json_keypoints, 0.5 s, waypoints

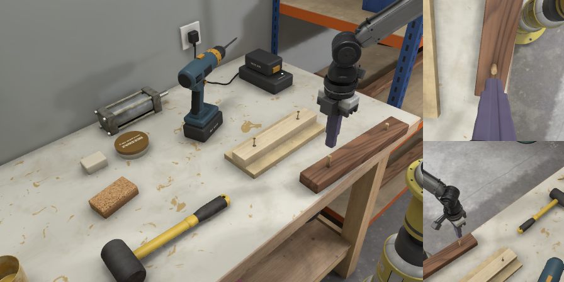R 276 -37 117, 0 0 -100, -70 71 0, 0. Camera 456 679 691, 12 -78 -62, -99 -10 -7
{"arm": {"points": [275.9, -36.9, 237.4, 282.6, -44.1, 117.4, 268.5, -29.8, 117.5]}}

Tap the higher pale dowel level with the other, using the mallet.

{"arm": {"points": [273.5, -39.1, 189.9, 280.4, -46.3, 69.9, 266.3, -32.1, 69.9]}}
